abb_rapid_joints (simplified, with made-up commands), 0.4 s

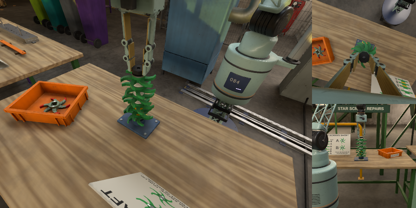R joints 25 34 97 0 49 -36, 742 -326 1082, 0 0 -100, -19 98 0, 42. Torso joints 151. Base. Camera 1098 -48 1320, -65 -36 -68, -54 84 8
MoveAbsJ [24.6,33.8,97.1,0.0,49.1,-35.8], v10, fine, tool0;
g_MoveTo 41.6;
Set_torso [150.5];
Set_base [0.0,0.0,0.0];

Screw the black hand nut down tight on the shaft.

MoveAbsJ [24.7,33.6,97.3,0.0,49.1,-2.8], v10, fine, tool0;
g_MoveTo 25.9;
Set_base [0.0,0.2,0.0];
